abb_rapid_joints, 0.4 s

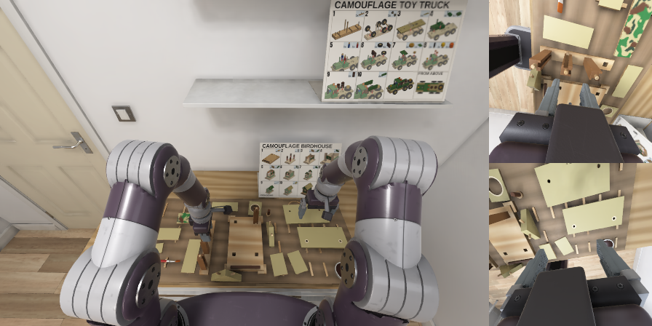R joints 11 21 19 106 0 34 -11, 421 -258 220, 0 0 -100, 0 -100 0, 94. L joints -7 16 31 114 1 19 97, 366 148 172, 1 -1 -100, 100 1 1, 40. Torso joints 780. Base. Camera 25 1 861, 73 1 -69, 2 -100 0
T_ROB_R: MoveAbsJ [10.9,21.0,19.2,106.0,0.1,33.6,-11.0], vmax, fine, tool0;
T_ROB_R: g_MoveTo 94.0;
T_ROB_L: MoveAbsJ [-7.3,15.9,30.8,114.0,1.1,18.9,96.9], vmax, fine, tool0;
T_ROB_L: g_MoveTo 40.3;
Set_torso [780.0];
Set_base [0.0,0.0,0.0];

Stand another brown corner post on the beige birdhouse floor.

T_ROB_R: MoveAbsJ [10.9,21.0,19.2,106.0,0.0,33.6,-10.8], vmax, fine, tool0;
T_ROB_L: MoveAbsJ [-4.3,14.8,32.0,116.2,-0.4,16.7,95.3], vmax, fine, tool0;
Set_base [-0.1,0.0,0.0];
